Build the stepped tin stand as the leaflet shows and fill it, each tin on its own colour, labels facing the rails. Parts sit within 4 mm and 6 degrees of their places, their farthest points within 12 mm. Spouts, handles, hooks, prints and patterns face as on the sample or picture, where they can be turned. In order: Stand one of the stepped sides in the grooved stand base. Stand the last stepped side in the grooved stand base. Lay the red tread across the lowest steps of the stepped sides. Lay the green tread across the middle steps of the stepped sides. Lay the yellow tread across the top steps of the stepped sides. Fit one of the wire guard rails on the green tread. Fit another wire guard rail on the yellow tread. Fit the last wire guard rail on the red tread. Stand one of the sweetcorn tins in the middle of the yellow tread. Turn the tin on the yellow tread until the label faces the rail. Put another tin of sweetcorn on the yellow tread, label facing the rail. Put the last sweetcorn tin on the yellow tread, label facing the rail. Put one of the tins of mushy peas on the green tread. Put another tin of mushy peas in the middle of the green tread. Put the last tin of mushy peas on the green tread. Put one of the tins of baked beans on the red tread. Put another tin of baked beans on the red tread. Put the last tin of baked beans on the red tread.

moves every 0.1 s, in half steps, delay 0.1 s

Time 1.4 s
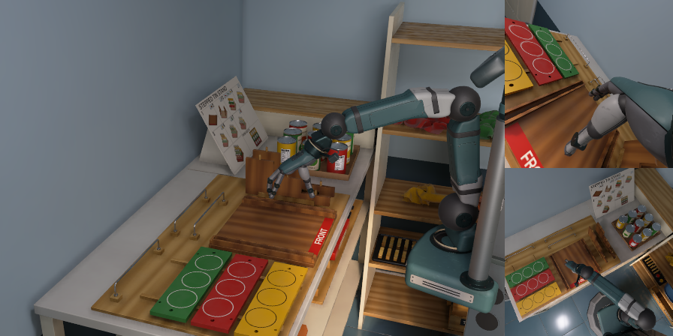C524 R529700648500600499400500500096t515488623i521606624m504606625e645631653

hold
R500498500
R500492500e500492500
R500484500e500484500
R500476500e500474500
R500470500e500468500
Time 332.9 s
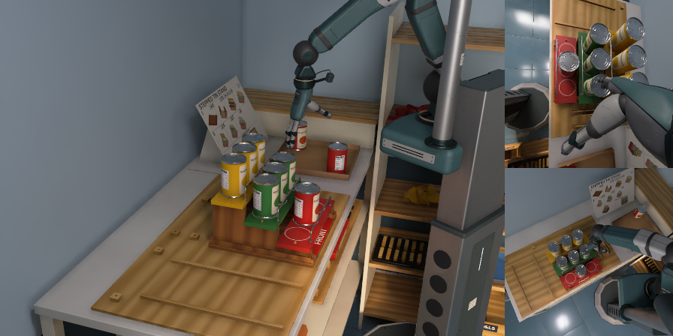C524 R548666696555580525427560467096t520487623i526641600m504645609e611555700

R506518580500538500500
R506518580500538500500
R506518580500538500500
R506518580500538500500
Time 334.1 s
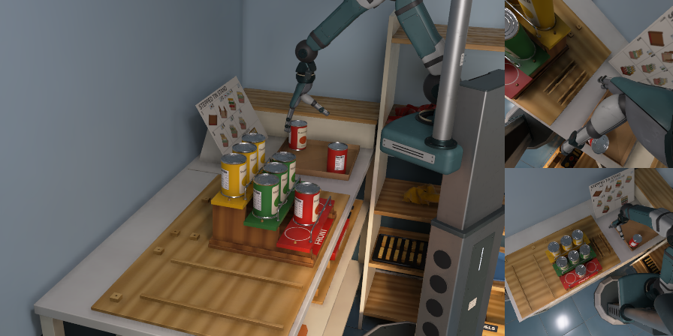C524 R551677745555580475428561533096t520487623i526641600m504645609e605561722

R502518579500538500500
R502518579500538500500
R499518580500538500500
R499518580500538500500
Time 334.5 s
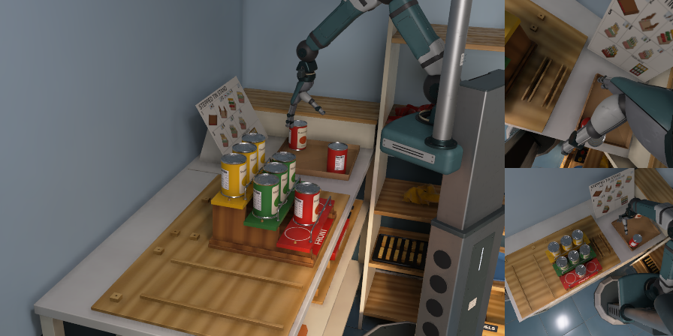C524 R551681761546580460440560552096t520487623i526641600m504645609e603566731

R500518578500536500500
R500518578502536501500
R499516580502538501500
R499516582502538501500
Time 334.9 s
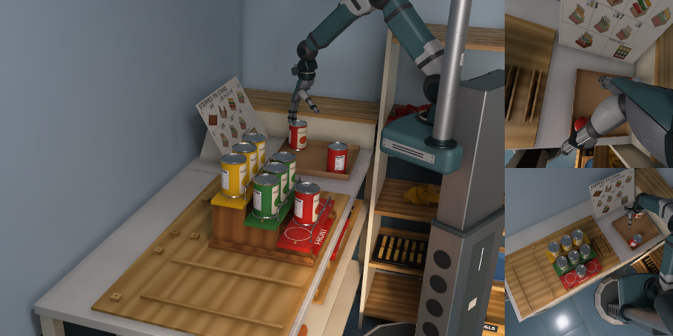C524 R551685778533580449456560567096t520487623i526641600m504645609e602572741

R499518582502538501500
R499518582502538501500
R499518582500538500500
R499518582500538500500
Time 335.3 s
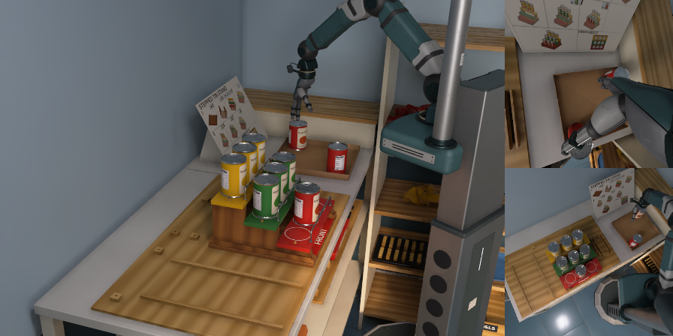C524 R550688795518580442477560576096t520487623i526641600m504645609e601581751

R497518581500538500500
R497518581502538501500
R496518583502538501500
R498518584502538501500
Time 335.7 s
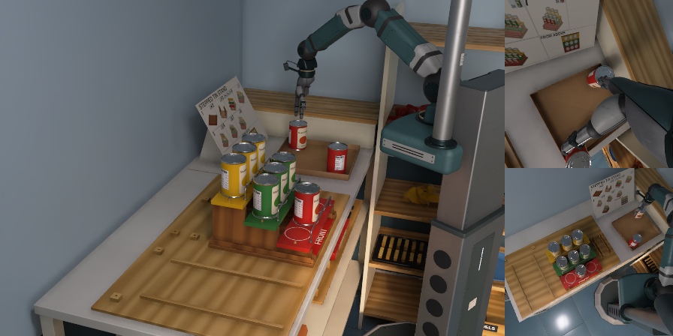C524 R549692812501580440499560580096t520487623i526641600m504645609e600592760

R498518584502538501500
R498518579500538500500
R498516568500532500500
R497512553502524501500
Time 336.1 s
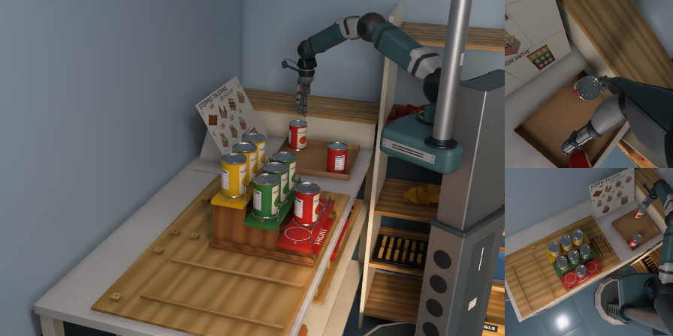C524 R548696829485580441521561577096t520487623i526641600m504645609e600608768

R497506529
R499500508502504501500
hold
R501500498500500500500
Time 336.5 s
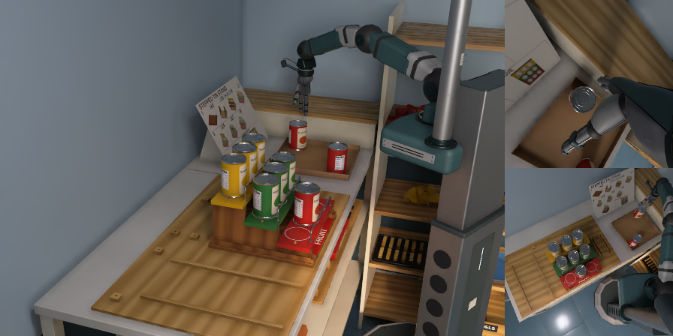C524 R547697834480580444527560575096t520487623i526641600m504645609e600612770

R500504500
R502522501
R503542499
R501558498
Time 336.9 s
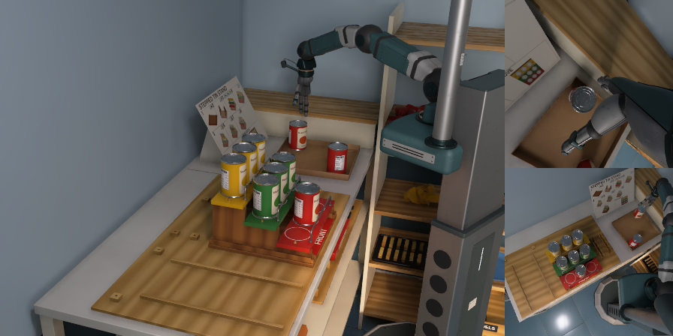C524 R548700834480580443527560575096t520487623i526641600m504645609e600614770

R500562500
R500564500
R500562500
R499550497
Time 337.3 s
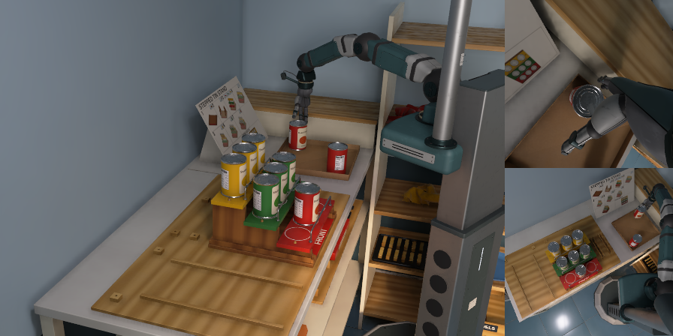C524 R548713834480580443527560575096t520487623i526641600m504645609e599623772

R500534496
R499516497
hold
hold
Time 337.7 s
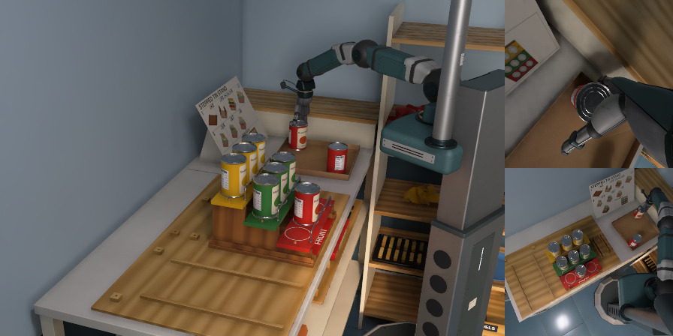C524 R548719834480580443527560575096t520487623i526641600m504645609e599626772

hold
Rt499508501i498492508m500490507
Rt498516503i498493507
Rt498531504i498493507m500491506
Rt500534503i499493506
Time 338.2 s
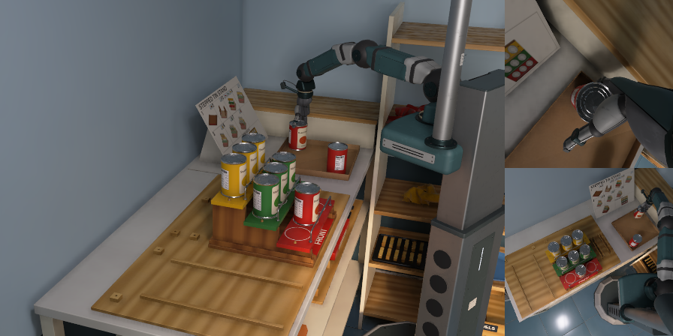C524 R547719834480580443527560575096t518498625i525635606m504637616e599626772

Rt504534501i499492507
Rt506528498i499490507m500499501
Rt505528495i499491506
Rt504528494i499491506
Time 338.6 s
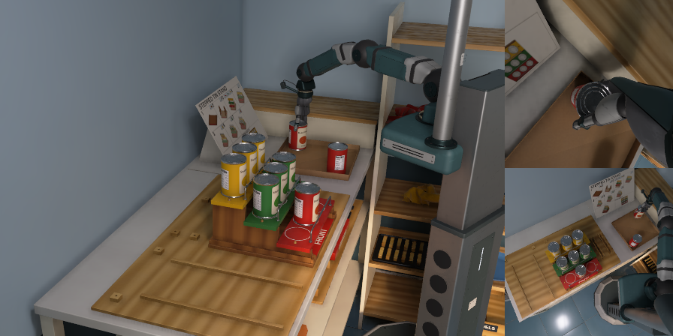C524 R548719834480580443527560575090t520526628i524629612m504634618e599625772

Rt503528493i499492506
Rt502527492
Rt501528492
Rt499530491
R500500500
